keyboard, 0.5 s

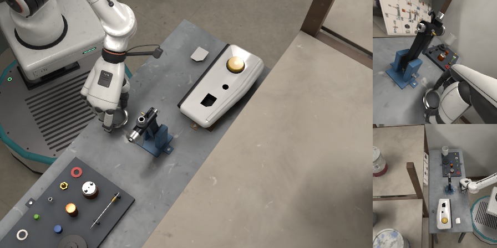R -143 1178 610, 4 100 -2, -37 -1 -93, 43, tips 21 22 176, 21 110 178, 9 61 96, -14 57 86, -30 58 77. Camera 1198, 5 89 45, 100 -5 0

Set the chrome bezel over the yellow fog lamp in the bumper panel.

> d4 r12 w2 x15 thumb 0 2 0 index 0 -2 0 middle 0 1 1 ring 0 0 1 little 0 -1 1
